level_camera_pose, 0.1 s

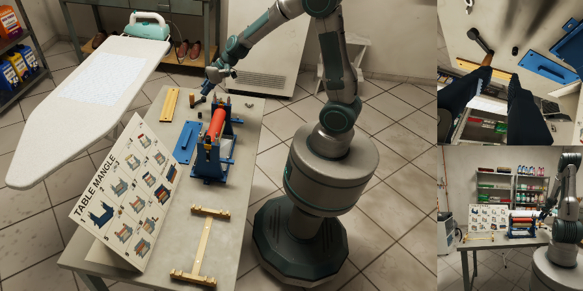R -46 776 1111, -53 85 -2, 0 -3 -100, 35. Base. Camera 919, 1 71 71, 100 -2 0
R488694528447585498500497400035 B500500500

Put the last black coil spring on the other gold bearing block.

R489705527449586495507498400035
